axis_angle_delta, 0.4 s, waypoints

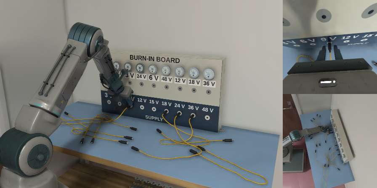R 717 251 90, 63 15 -76, 23 -97 0, 26. Base. Camera -253 -696 545, 72 63 -29, 66 -75 -2

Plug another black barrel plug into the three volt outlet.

position: -6.6 5.1 2.9; rotation: 0.11 -0.26 0.96 15.0
base: 0.0 0.0 0.0
